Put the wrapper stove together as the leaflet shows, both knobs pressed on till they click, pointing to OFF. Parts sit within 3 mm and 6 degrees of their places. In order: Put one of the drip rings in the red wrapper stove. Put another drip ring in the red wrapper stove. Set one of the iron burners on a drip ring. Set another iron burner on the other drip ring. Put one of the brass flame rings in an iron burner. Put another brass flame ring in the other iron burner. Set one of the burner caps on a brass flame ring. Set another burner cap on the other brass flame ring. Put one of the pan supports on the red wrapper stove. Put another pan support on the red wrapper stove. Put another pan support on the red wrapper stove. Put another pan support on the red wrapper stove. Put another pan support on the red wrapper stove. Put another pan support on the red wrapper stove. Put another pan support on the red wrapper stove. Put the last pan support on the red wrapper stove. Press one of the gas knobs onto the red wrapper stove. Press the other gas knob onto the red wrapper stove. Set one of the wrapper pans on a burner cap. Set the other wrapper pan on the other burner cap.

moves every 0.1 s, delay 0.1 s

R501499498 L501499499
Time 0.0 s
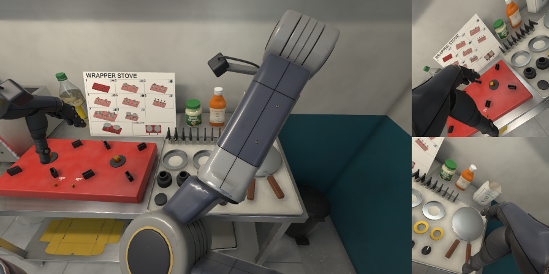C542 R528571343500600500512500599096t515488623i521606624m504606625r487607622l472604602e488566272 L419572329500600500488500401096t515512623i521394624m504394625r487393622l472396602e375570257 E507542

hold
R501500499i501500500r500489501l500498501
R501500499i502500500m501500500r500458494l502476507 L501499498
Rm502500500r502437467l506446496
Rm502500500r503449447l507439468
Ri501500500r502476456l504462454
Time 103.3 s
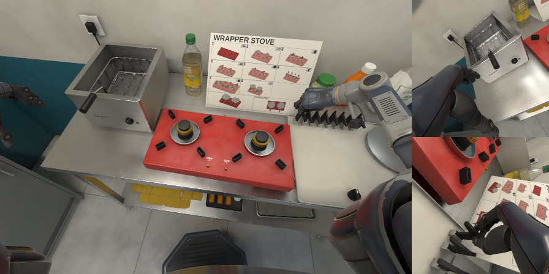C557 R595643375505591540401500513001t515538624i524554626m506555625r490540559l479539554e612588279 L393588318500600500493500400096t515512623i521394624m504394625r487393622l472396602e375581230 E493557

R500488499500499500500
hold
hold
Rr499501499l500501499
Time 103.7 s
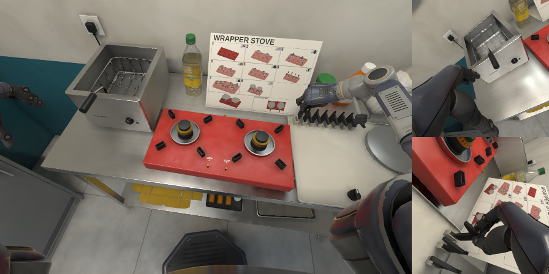C557 R595639375505591540401500512001t515538624i524554626m506555625r491540557l479540552e613585280 L393588318500600500493500400096t515512623i521394624m504394625r487393622l472396602e375581230 E493557

R498499498t502517494i497490496m500493497r499502500
R490497498500499500500t504532484i495482492m499486492l500501501
R479495498500497500500t508546470i493474486m498478486l500500501
R464492498500494501500t509548467i493473485m499477485l500501500
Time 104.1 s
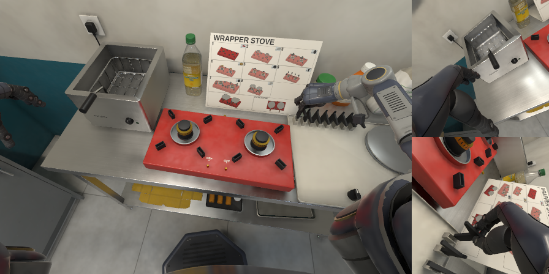C557 R592639375504591540401500511000t514539624i524553626m504554625r490542557l478541552e613585279 L393588318500600500493500400096t515512623i521394624m504394625r487393622l472396602e375581230 E493557

R452491498500491501500i493473484r500501499e496500509
R444490498501490501500e495499512
R440489497500489501500t508546468e493498515
R438490497500489501500l500500499e490498520
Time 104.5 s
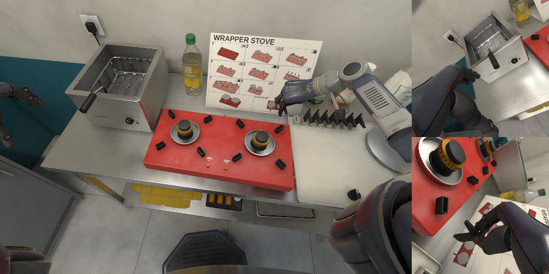C557 R570635375498591541400499498000t515540624i524553626m506554625r490543557l478542552e612585282 L393588318500600500493500400096t515512623i521394624m504394625r487393622l472396602e375581230 E493557

R438490497500489502500e488498522
R439490497500489502500e485497525
R439490497500490502500e482497527
R439490497500490501500e479495529
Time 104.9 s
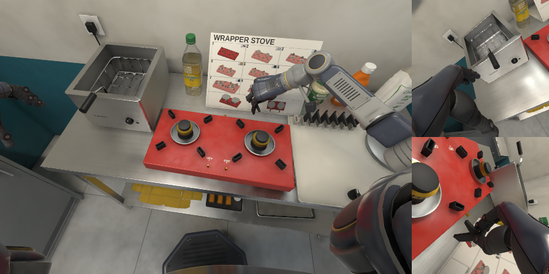C557 R542631374489591539402497481000t515540624i524553626m506554625r490543556l478542551e607584292 L393588318500600500493500400096t515512623i521394624m504394625r487393622l472396602e375581230 E493557

R439489497500489501500e475496530
R439489498500489502500e471496530
R440490498500489502500e467495530
R440491498500489502500e463494529
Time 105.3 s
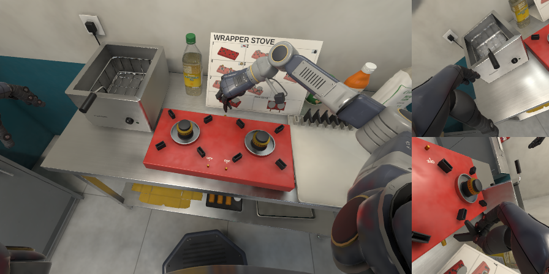C557 R514626373481591536407495465000t515540624i524553626m506554625r490543556l478542551e596582305 L393588318500600500493500400096t515512623i521394624m504394625r487393622l472396602e375581230 E493557

R439492497500490502500e459494528
R439493497500490501500e454494526
R440493498500489501500e449494523
R444495498500490502500e449495518
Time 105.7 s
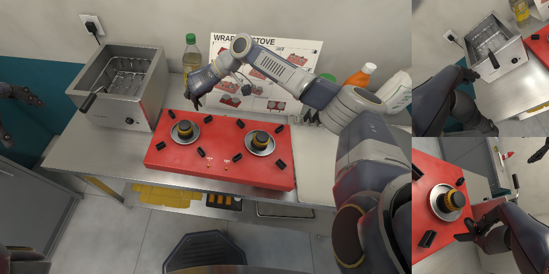C557 R490624372475591532413493452000t515540624i524553626m506554625r490543556l478542551e578579317 L393588318500600500493500400096t515512623i521394624m504394625r487393622l472396602e375581230 E493557

R451498498500492502500e453496512
R465500498500494501500e463496507
R479501498500496501500
R491501498500498501500
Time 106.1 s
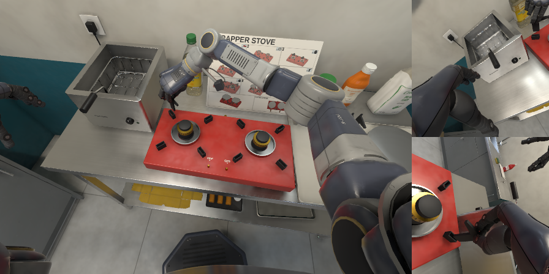C557 R467623372469591528420491440000t515540624i524553626m506554625r490543556l478542551e558577323 L393588317500600500493500400096t515512623i521394624m504394625r487393622l472396602e376581230 E493557

hold
R502499499501500500500
hold
hold
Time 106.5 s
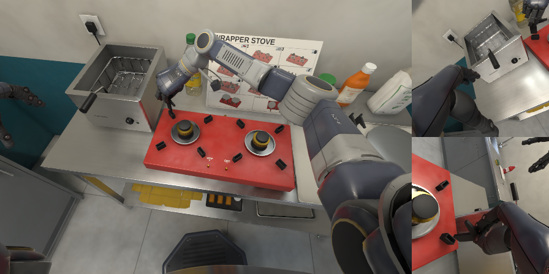C557 R465624372469591528421491439000t515540624i524553626m506554625r490543556l478542551e555577323 L393588317500600500493500400096t515512623i521394624m504394625r487393622l472396602e376581230 E493557

R502502500498502499500
R503504501497504499500
R502505500498503500500
R502507499
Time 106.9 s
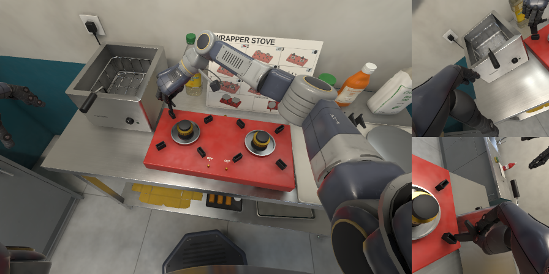C557 R465625372470592526419490442000t515540624i524553626m506554625r490543556l478542551e555577323 L393588317500600500493500400096t515512623i521394624m504394625r487393622l472396602e376581230 E493557

R502508499500500500500
R502509499
R501511498
R501513498
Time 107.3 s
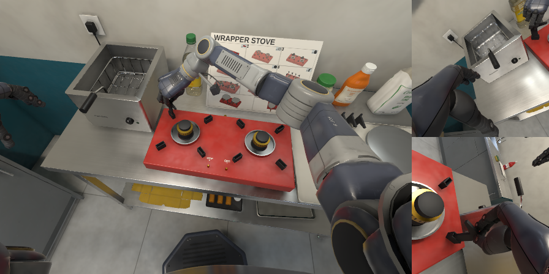C557 R466630372471592526419490443000t515540624i524553626m506554625r490543556l478542551e554579323 L393588317500600500493500400096t515512623i521394624m504394625r487393622l472396602e376581230 E493557

R501511499
R501508499
hold
R502500499
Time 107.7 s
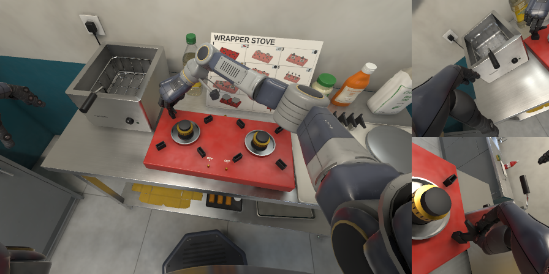C557 R465634372470592526419490443000t515540624i524553626m506554625r490543556l478542551e553582322 L393588318500600500493500400096t515512623i521394624m504394625r487393622l472396602e376581230 E493557

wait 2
Rt506536480i494478489m498482490
Rt502514495i498492497m499493497
Rt500499500i500501500m500501500
Rt500498500i499502500m499502500
Rt500497500i500503500m500503500
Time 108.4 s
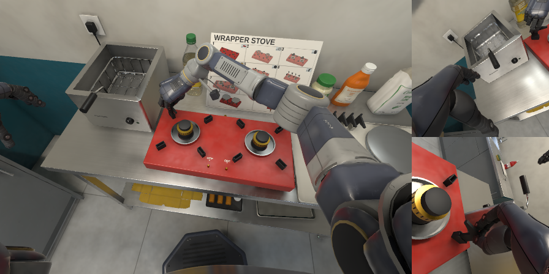C557 R465634372470592526419490443001t515538624i524554626m506555625r490543556l478542551e553582322 L393588318500600500493500400096t515512623i521394624m504394625r487393622l472396602e376581230 E493557

Rt500497500i500504500m500504500
Rt500495500i500506499m500505500r500499502l501498504
Rt500497500i500504499m500503500r500497504l500499503
Rm500501500r500498506l501498506
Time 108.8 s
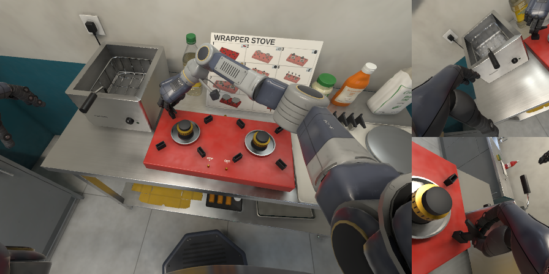C557 R466634372471592526419490443010t515535624i524559626m506560625r490543557l478541551e553582322 L393588318500600500493500400096t515512623i521394624m504394625r487393622l472396602e376581230 E493557

Rr500499503l500499503
R501497499t500497500i500502500m500502500r500500502l500500503
R502488499r500500502l500500502
R504479498500501500500e506489504
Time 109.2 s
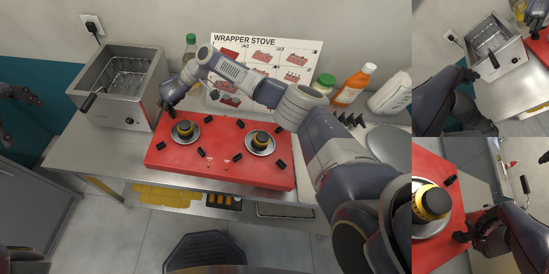C557 R466634372471592526419490443014t515532624i524562625m506561625r490541562l478540556e553582322 L393588318500600500493500400096t515512623i521394624m504394625r487393622l472396602e376581230 E493557

R514475498500502500500r500500502e518488502
R528477499501504500500r500500502l501500501e529492500
R545489499501507499500r500500502l501500501e542500493
R557501499500509499500e549505486
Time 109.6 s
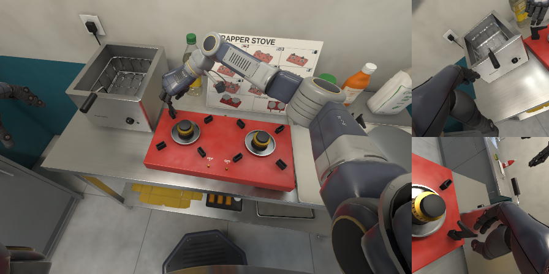C557 R472625372472592528417491445018t515530624i524563625m506563625r490540564l478540558e562578322 L393588317500600500493500400096t515512623i521394624m504394625r487393622l472396602e376581230 E493557

R563506499500509500500e550508480
R565507499501509499500e547509476
R565507499501510499500e543508473
R564507499500510499500e538507472
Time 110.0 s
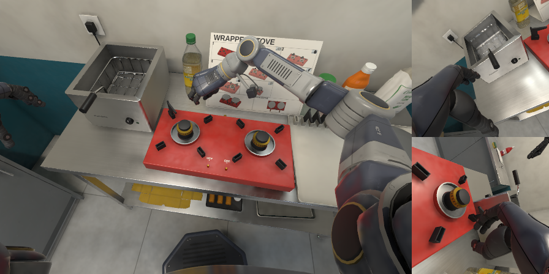C557 R495626373476592532411492456018t515530624i524563625m506563625r490540566l479539559e584581314 L393588318500600500492500400096t515512623i521394624m504394625r487393622l472396602e375581230 E493557

R564508500500510498500e534505471
R564508500501510498500e530505471
R565507500501510499500e526504471
R565507499500510499500e522503472
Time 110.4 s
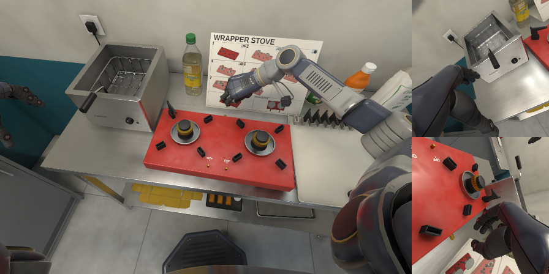C557 R524629373483592536405494471018t515530624i524563625m506563625r490540566l479539559e600584300 L393588318500600500493500400096t515512623i521394624m504394625r487393622l472396602e375581230 E493557

R564507499500510498500e519501474
R564507500501510498500e515503476
R564507500501510498500e512503478
R564507500500510499500e510500482
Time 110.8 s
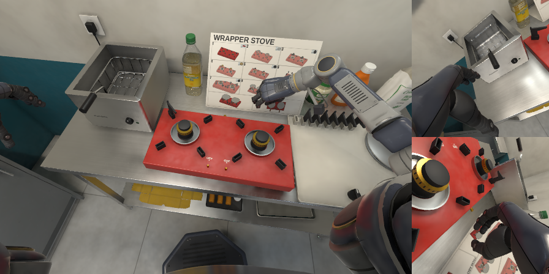C557 R556633374492592539401497488018t515530624i524563625m506563625r490540566l479539559e609585287 L393588318500600500493500400096t515512623i521394624m504394625r487393622l472396602e375581230 E493557

R564507500500510499500e508498486
R563507500500510498500e506498489
R558508500500509498500e504497494
R552508500501508498500e502498498
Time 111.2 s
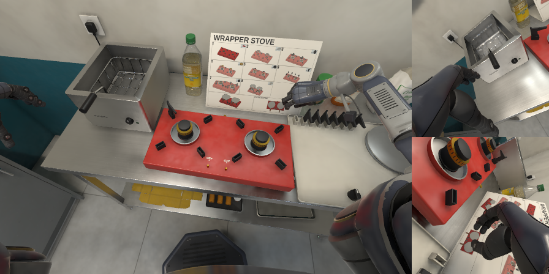C557 R585637374500592540400498503018t515530624i524563625m506563625r490540566l479539559e613585280 L393588318500600500493500400096t515512623i521394624m504394625r487393622l472396602e375581230 E493557

R538508500501506499500e500499500
R524507499500504499500
R511504499
hold
